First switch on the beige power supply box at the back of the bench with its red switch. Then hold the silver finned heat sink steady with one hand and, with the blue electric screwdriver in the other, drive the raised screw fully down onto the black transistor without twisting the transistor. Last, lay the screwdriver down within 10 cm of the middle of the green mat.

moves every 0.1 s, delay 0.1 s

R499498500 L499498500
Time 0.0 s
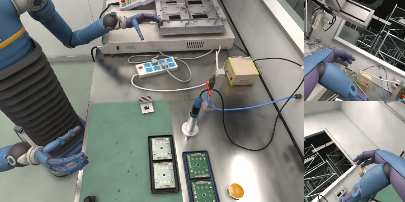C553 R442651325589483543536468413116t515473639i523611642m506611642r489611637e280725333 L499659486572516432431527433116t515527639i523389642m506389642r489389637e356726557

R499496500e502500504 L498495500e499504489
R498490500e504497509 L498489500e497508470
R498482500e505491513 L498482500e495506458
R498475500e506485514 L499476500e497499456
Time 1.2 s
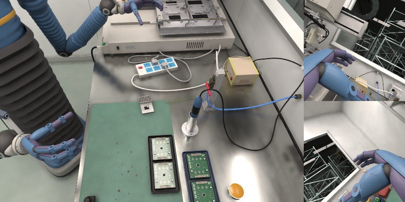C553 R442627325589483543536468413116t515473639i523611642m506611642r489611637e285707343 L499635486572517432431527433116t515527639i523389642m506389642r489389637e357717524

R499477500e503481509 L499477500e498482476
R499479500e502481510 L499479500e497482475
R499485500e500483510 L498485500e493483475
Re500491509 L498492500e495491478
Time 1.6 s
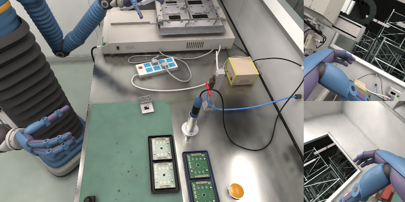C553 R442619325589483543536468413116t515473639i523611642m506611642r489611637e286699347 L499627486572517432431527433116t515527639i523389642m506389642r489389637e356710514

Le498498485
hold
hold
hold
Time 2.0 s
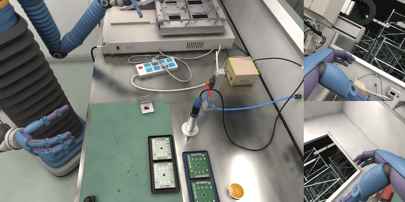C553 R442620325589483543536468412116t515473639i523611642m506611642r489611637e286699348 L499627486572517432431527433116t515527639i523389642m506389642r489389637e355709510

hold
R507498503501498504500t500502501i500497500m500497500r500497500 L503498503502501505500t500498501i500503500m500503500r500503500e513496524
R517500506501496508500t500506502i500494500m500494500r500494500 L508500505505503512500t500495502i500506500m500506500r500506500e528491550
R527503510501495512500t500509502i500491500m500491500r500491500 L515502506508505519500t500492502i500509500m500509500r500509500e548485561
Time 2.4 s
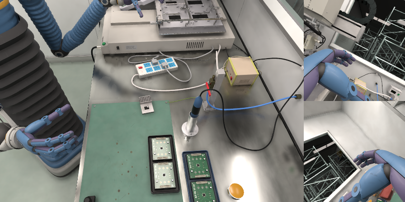C553 R446620326588487545540471413116t515475640i523607642m506608642r490608637e288698345 L500628487569524432427524435116t515525640i523392642m506392642r489392637e360708520

R533507513502494514500t500510502i500490500m500490500r500490500 L520503506509506524500t500490502i500510500m500510500r500510500e563479557
R536511513502493514500t500509502i500490500m500489500r500489500 L524504503510506526500t500490502i500511500m500511500r500511500e573473551
R535514512501493512500t500507502i500490500m500489500r500489500 L526505499512506527500t500495500i500505500m500505500r500505500e577467545
R533517511501494510500t500510500i500489500m500489500r500489500 L528506494513505527500t500497499i500505500m500505500r500505500e578463537
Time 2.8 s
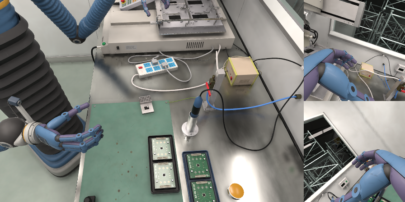C553 R460626332585502553553482417092t515487642i523594642m506594642r490595637e298691336 L510633488548555432417503444093t515513642i523405642m506404642r490404637e388698541

R532518511501495508500t500507499i500495500m500495500r500495500 L531506490513505526500t500499500e578459529
R531520511500495507500t500505499i500495500m500495500r500496500 L535510484514504525500t500499502i500502500r500502500
R531520511500495505500t499504503m500498500r500498500 L539514478516503524500t500497503i500501500
R492493498500501499500t500513502i499490499m500494499 L499501501500500501500t500493503i500503500m500501500
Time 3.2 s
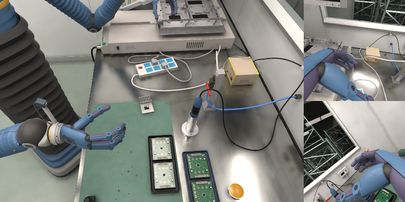C553 R474635337580510560561488421079t515493644i523587642m506587642r490588637e307686332 L516636486531571437416490447090t515512643i523407642m506407642r490406637e407688548

R479484494t501526504i499483498m500491499 L501503500500500501500t500489503i500506500m500503500
Rt501529503i499482497m500490498 Lt500490502i500506500
Rt501524500 L500501499500500501500t500492500m500503500
Rt500516498i500496499 Lm500501500
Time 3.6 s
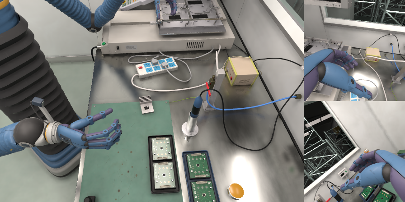C553 R469632335581508558558487420037t516521648i522569640m506577640r490587637e304688334 L516636486531571437416490447075t515502646i523413642m506410642r490406637e407688548

L499498500500500500500e500496507
R498498499t500507499 Le499490520
Le498485529
L497497499e499484529
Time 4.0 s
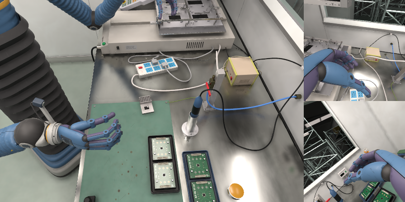C553 R470632335581508558558487420022t516534646i522567639m506576640r490587637e304688333 L517637486531571437416490447071t516498645i523414642m506410642r490406637e407684555

R497497500
hold
hold
hold
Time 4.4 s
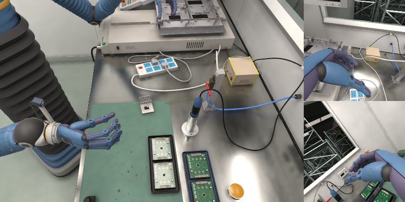C553 R469632335581508558558487420022t516535646i522567639m506576640r490587637e304688333 L517636486531571437416490447071t516498645i523414642m506410642r490406637e407681559

Rt499478498i501503503m500494502r500485500 Lt499512496i500494500m500497500
Rt499474498i501507503m500498502r500487500 Li500493500
Rt499475497i501509502m500503501r500494500 Lt500510497m500497500
Rt500484498i500510500m500508500r500505500 Li500498500
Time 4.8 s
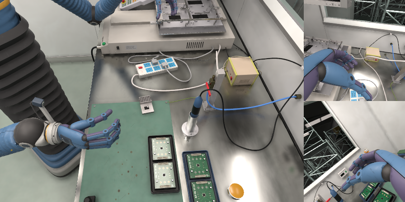C553 R469632335581508558558487420048t515511644i523573642m506574642r490575638e304688333 L517637486531571437416490447087t515509642i523407642m506408642r490406637e407681559

Rt500488498i500511500m500510500r500510500
Rt500490498i500509500m500509500r500509500
hold
hold
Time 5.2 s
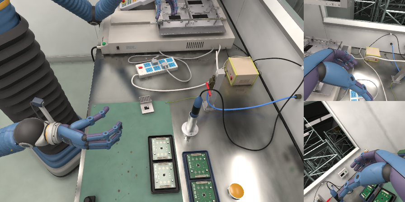C553 R469632335581508558558487420071t515499643i523585642m506585642r490586638e304688333 L517637486531571437416490447088t515510641i523407642m506407642r490406637e407681559

Le500498503
Le500490516
Le499481528
Le499475533
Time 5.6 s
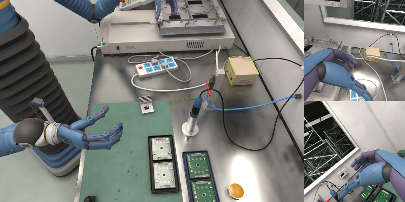C553 R469632335581508558558487420072t515499642i523586642m506586642r490586638e304688333 L517637486531571437416490447088t515510641i523407642m506407642r490406637e407677565

L498497501e500474533
Le500477527
hold
L499497499
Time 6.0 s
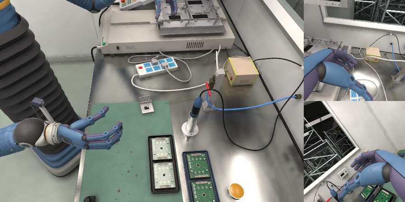C553 R469632335581508558558487420072t515499642i523586642m506586642r490586638e304688333 L517636486531571437416490447088t515510641i523407642m506407642r490406637e407669576

hold
hold
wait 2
L499499499
L501502496501500500500
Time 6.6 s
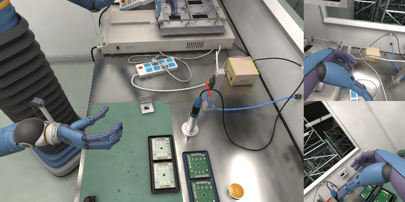C553 R469632335581508558558487420072t515499642i523586642m506586642r490586638e304688333 L517637486531571437416490447088t515510641i523407642m506407642r490406637e407669575

L505506492501499500500
L508509489502499500500
L511513485503498501500
L513516482504498501500
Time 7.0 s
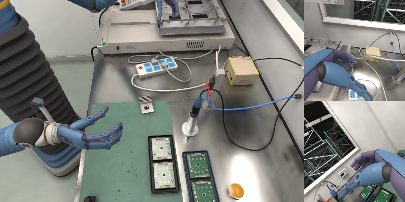C553 R469632335581508558558487420072t515499642i523586642m506586642r490586638e304688333 L519640483531572438416490446088t515510641i523407642m506407642r490406637e409669574

L515519479505498500500
L516523476506498500500
L517525473506497500500
L517526472508497499500e523498484
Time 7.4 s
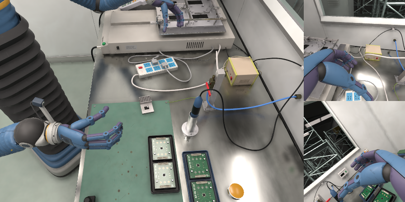C553 R469632335581508558558487420072t515499642i523586642m506586642r490586638e304688333 L527650473532577446418494443088t515510641i523407642m506407642r490406637e419668568

L517528471509497498500e524495485
L517529471510498497500e524494485
L517529471511498495500e524493484
L516529473512498494500e525492484
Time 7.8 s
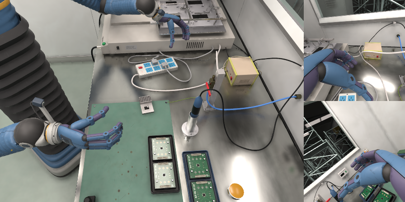C553 R469632335581508558558487420072t515499642i523586642m506586642r490586638e304688333 L535663462537583458420504440088t515510641i523407642m506407642r490406637e429665562

L515528475512498493500e525490484
L515527477513498492500e525489484
L515524480513498491500e524488484
L514523484513499490500e522488486
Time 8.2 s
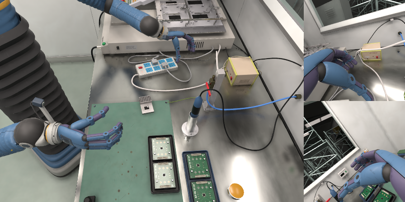C553 R469632335581508558558487420072t515499642i523586642m506586642r490586638e304688333 L543676453546585475424524440088t515510641i523407642m506407642r490406637e439660556

L513520487514500490500e521487488
L513518490514500489500e520486488
L512515493513501488500e519486489
L511512495512501488500e517486491
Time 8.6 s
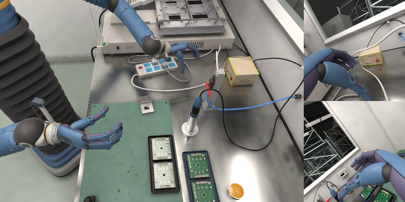C553 R469632335581508558558487420072t515499642i523586642m506586642r490586638e304688333 L549684449557581490429544445088t515510641i523407642m506407642r490406637e446656552

L510511497511502489500e515488491
L510508499511502490500e513488492
L509506501510502490500e512489494
L507504501508502491500e511490494
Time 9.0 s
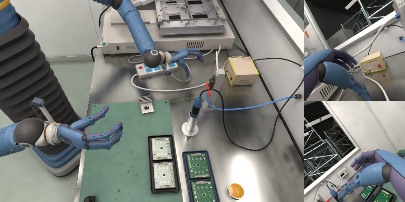C553 R469632335581508558558487420072t515499642i523586642m506586642r490586638e304688333 L555689448571570503437565458088t515510641i523407642m506407642r490406637e454649548

L506503501507502492500e508493495
L505500502506502494500e506493496
L503500502505502495500e505495497
L502500502503501496500
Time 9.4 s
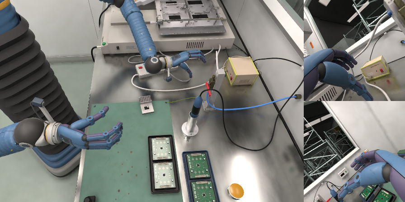C553 R469632335581508558558487420072t515499642i523586642m506586642r490586638e304688333 L558691449578562508444575466088t515510641i523407642m506407642r490406637e456645548

L500499500502501498500
hold
L499497500
hold
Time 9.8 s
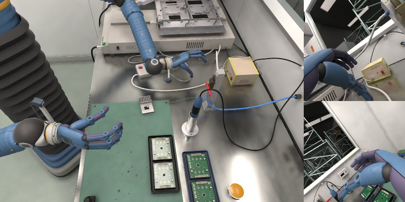C553 R469632335581508558558487420072t515499642i523586642m506586642r490586638e304688333 L559691449580560509445578469088t515510641i523407642m506407642r490406637e457645548

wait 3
L498496500
L497496500
hold
hold
